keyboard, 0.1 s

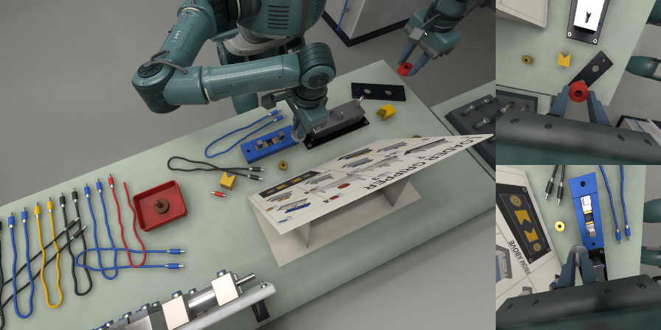R 110 553 346, 1 100 0, -40 0 92, 12. L 407 521 516, 0 100 0, -40 0 92, 34. Base. Camera 667, -3 91 41, 100 4 0

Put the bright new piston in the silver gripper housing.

R> d8 r7 w5 x12 L> a2 s1 x33
